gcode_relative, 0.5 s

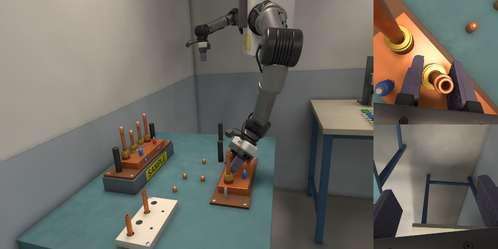R 308 -398 412, 0 0 -100, 0 -100 0, 94. L 219 470 75, 60 25 -76, 40 -92 2, 30. Base. Camera 291 1345 519, 9 -95 -30, -99 -7 -8

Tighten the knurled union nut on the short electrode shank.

T2 G91 G1 X0.2 Y-0.1 Z0.5 A0.6 B0.2 C-42.7 S44.3
